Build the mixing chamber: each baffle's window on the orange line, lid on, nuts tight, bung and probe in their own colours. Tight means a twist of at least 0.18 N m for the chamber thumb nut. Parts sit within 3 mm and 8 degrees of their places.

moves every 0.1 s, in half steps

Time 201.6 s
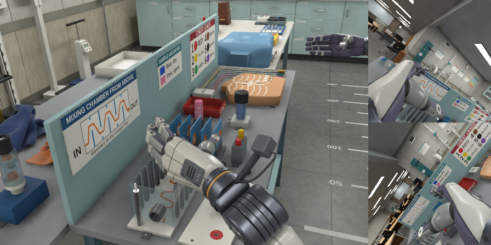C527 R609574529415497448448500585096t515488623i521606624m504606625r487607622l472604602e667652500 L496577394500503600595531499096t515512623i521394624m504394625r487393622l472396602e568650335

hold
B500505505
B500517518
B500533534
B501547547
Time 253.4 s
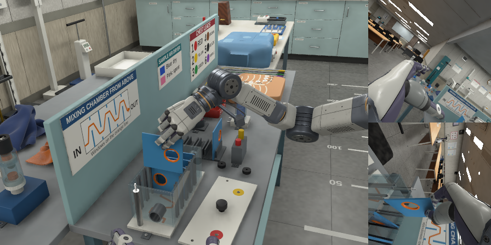C527 R480613449431569520462488408000t512541624i528551626m507555625r490543556l478542551e585624486 L490577325475503597592531523096t515512623i521394624m504394625r487393622l472396602e575650284

hold
R500498500
Rt512527487i496484493
hold
Rr500497501
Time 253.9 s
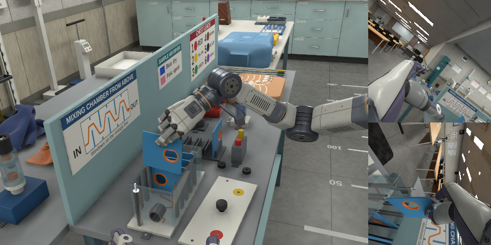C527 R480613448431569520462488408000t513540624i519553626m507554625r490543556l478542551e584624486 L490577325475503597592531523096t515512623i521394624m504394625r487393622l472396602e575650284

Ri501485494
Rr500498502
Rr500498502
Rt509527487m498487493
Ri499485494
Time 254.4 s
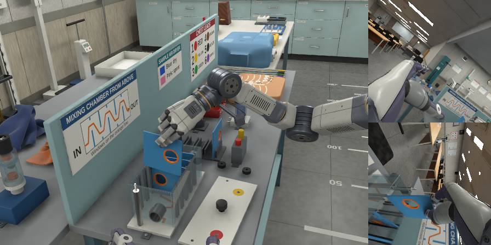C527 R480613448431569520462488408000t514540624i521553626m507554625r490539558l478542551e584624486 L490577325475503597592531523096t515512623i521394624m504394625r487393622l472396602e575650284

hold
hold
hold
hold
R498486501498494501500
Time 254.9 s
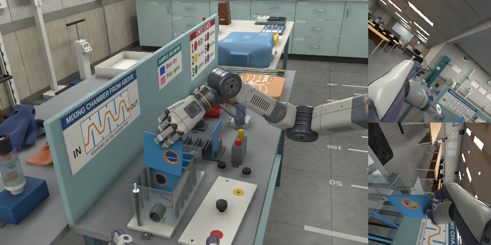C527 R480613448431569520462488408000t516540624i526552626m504554625r490538558l478542551e584624486 L490577325475503597592531523096t515512623i521394624m504394625r487393622l472396602e575650284

R498474504497490502500
R498476504
hold
R500500500500498500500
hold
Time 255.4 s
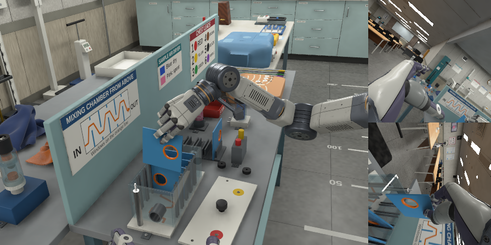C527 R479609449429569516467487407000t516540624i526552626m504554625r490538558l478542551e583622486 L490577325475503597592531523096t515512623i521394624m504394625r487393622l472396602e575650284

hold
hold
R498504501506500501500
R497508500510498503500
R497510500e501508494
R500510500
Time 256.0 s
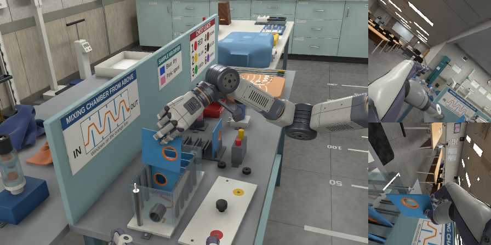C527 R479611449428567518468490406000t516540624i526552626m504554625r490538558l478542551e583622486 L490577325475503597592531523096t515512623i521394624m504394625r487393622l472396602e575650284

R500512500
R500512500
R504512499
R508512497
R506516498
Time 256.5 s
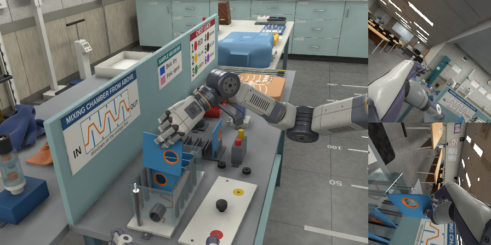C527 R480614449428567518468490406000t516540624i526552626m504554625r490538558l478542551e585624486 L490577325475503597592531523096t515512623i521394624m504394625r487393622l472396602e575650284

R502520499
R498516501
hold
hold
hold
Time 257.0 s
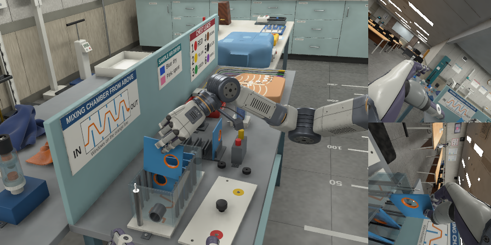C527 R480617449428567518468490406000t516540624i526552626m504554625r490538558l478542551e586625486 L490577325475503597592531523096t515512623i521394624m504394625r487393622l472396602e575650284

R492508503497500492500
R484522505495500484500
R484548505495500484500
R490570503497500490500
R497588502
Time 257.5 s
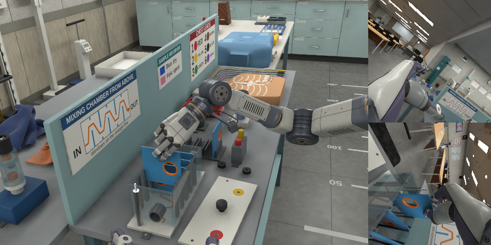C527 R477625449435574515467491406000t516540624i526552626m504554625r490538558l478542551e584626484 L490577325475503597592531523096t515512623i521394624m504394625r487393622l472396602e575650284

R498590501
R500576500
R500556500
R500528500
hold
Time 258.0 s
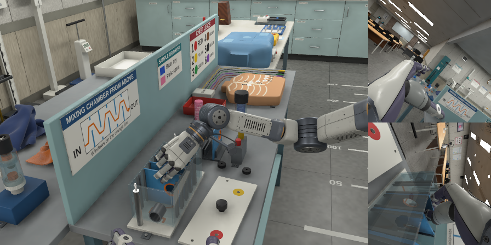C527 R477642450435574515467491406000t516540624i526552626m504554625r490538558l478542551e589632482 L490577325475503597592531523096t515512623i521394624m504394625r487393622l472396602e575650284

hold
hold
R498502501499500498500t505521491i496489496m500490495
R498500501t502507498i499496499m500497499
R500498500t500499500i500501500m500501500
R500494500t500497500i500503500m500503500
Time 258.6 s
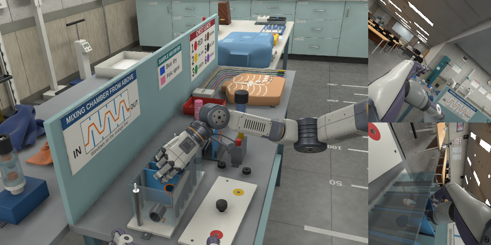C527 R477642450435575515467490406000t516538625i526553627m504555625r490538558l478542551e589632482 L490577325475503597592531523096t515512623i521394624m504394625r487393622l472396602e575650284

R500472500t500496500i500505500m500505500
R502446503500504500500t500490499i501515499m501511500r500501503l500499501
R513438520500516500500t499491499i500516497m502507500r500500503l501498505
R526446538500528500500t499495500i498510497r500502506l500499504
R536470551500536500500i498502499r500501504
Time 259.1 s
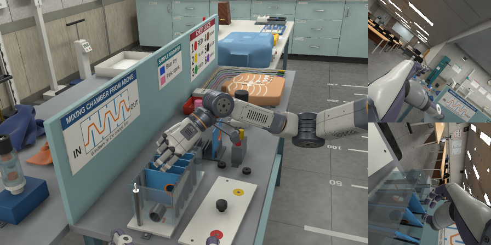C527 R480631454437575522458490410023t515528624i525567624m505564625r490539562l478540555e589628485 L490577324475503597592531523096t515512623i521394624m504394625r487393622l472396602e575650284

R536488555499540498500t500501500i499498501m501500500r500501503l500500502e539508516
R538498557499542498500t500501500
R536500555500542500500i500498500r500501501
R536498555500542500500l500500502
R535498556499540498500
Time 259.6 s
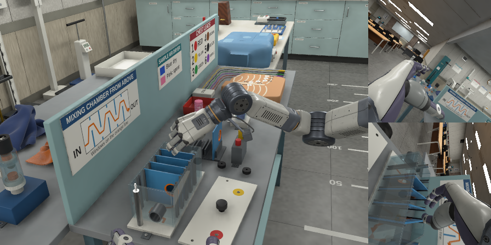C527 R489629468449575541429490430020t515529624i524564625m506564625r490540565l478540558e599630489 L490577325475503597592531523096t515512623i521394624m504394625r487393622l472396602e575650284

R536498558499540498500
R535500556500540500500l501500501
R535500556500542500500
R535498556500542497500l501499501
R535498556500540497500
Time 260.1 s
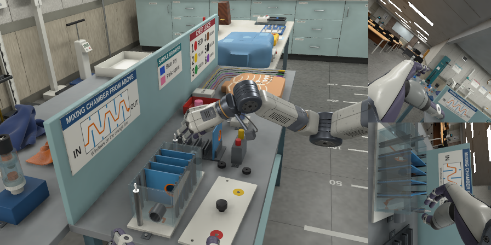C527 R499629484467576556409490460020t515529624i524564625m506564625r490540566l479540559e605631490 L490577325475503597592531523096t515512623i521394624m504394625r487393622l472396602e575650284

R536500558500540497500
R534500559499542498500
R533498558499542498500
R533498558500540500500
R534500559502540499500
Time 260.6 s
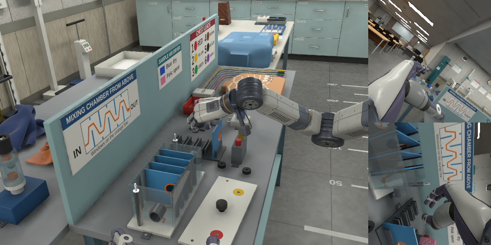C527 R509629499489577563401491494020t515529624i524564625m506564625r490540566l479539560e607632490 L490577325475503597592531523096t515512623i521394624m504394625r487393622l472396602e575650284

R534500559500542497500
R536498561499542498500
R537498562499540498500
R539502566500538497500
R531514552502526499500
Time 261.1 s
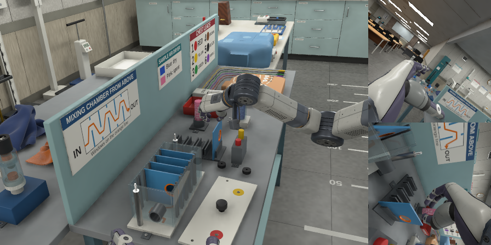C527 R518629513510577562404492526020t515529624i524564625m506564625r490540566l479539560e607631491 L490577325475503597592531523096t515512623i521394624m504394625r487393622l472396602e575650284

R520524533500514500500
R508520514
R502508506500502500500
hold
hold
